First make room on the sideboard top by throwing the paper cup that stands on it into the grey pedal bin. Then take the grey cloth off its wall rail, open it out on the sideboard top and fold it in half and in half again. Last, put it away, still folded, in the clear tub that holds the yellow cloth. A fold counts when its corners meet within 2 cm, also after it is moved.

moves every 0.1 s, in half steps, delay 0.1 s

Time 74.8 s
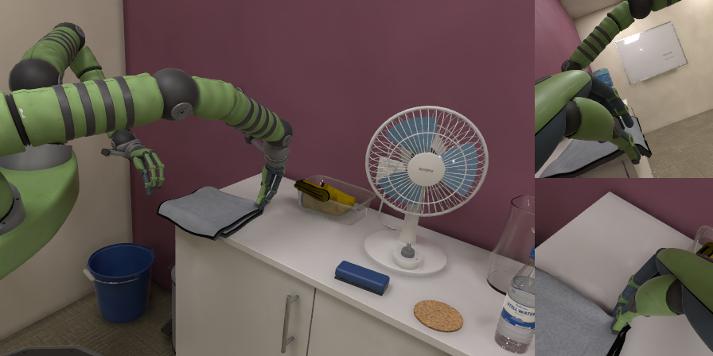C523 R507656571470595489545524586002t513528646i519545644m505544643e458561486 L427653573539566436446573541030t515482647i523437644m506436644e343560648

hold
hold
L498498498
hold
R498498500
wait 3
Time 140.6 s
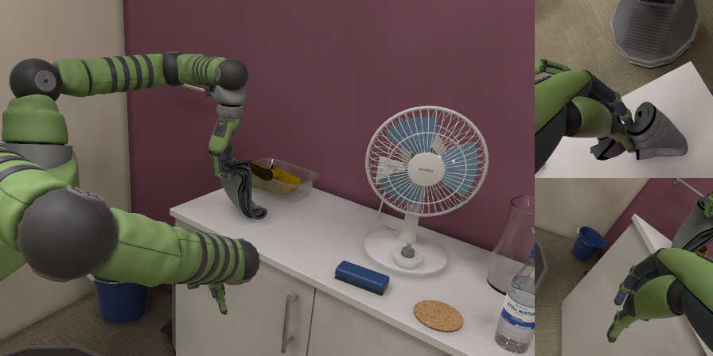C523 R488673472506597525464479591030t515518647i523564644m506563643e451576369 L489617551534582545549443566010t513466647i524445646m506437642e433569618

L531394559494540509500e470396512
L533398559496544509500e471398506
L538406555497546507500e475402497
L542416555499546506500e479408488
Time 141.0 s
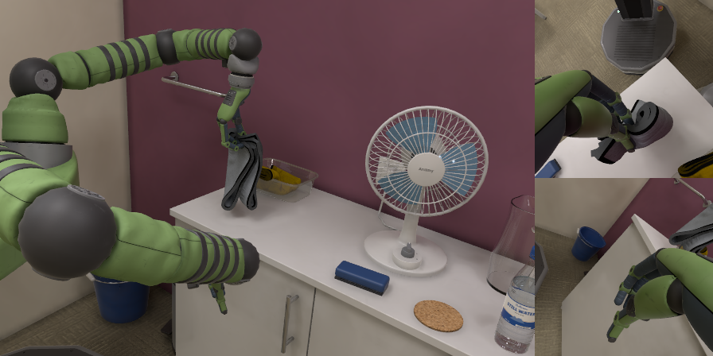C523 R488673472506597525464479591030t515518647i523564644m506563643e451576369 L495601560539586534566448555010t513466647i524445646m506437642e429554620

L548424553501548504500e484414481
L554436552501548504500e491426475
L560442551502550502500t503473495e498432470
L563450548502550502500e501438465
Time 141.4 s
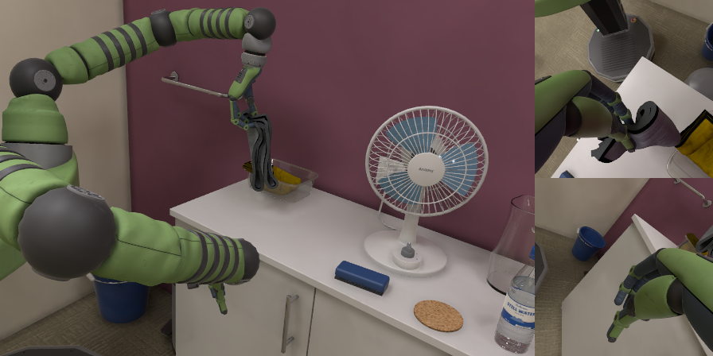C523 R488673472506597525464479591030t515518647i523564644m506563643e451576369 L503591567544587523579450537010t514466647i524445646m506437642e427541617

L566454550504550499500e508446461
L565456548504550499500i495524489m500503499e510454459
L565460548504552499500t503472496i495525489m500504499e516466460
L565464548504552499500e520470457
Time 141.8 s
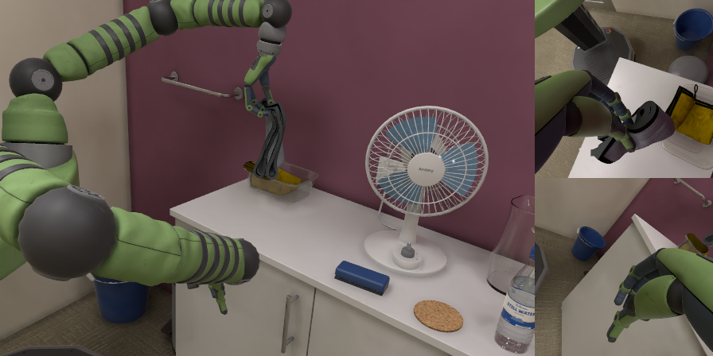C523 R488673472506597525464479591030t515518647i523564644m506563643e451576369 L514584574548587512586450514010t514466646i523444646m506438642e428533611

L567472547504552499500e524484460
L567480547506550499500
L567488547506550499500
L565498546506550499500
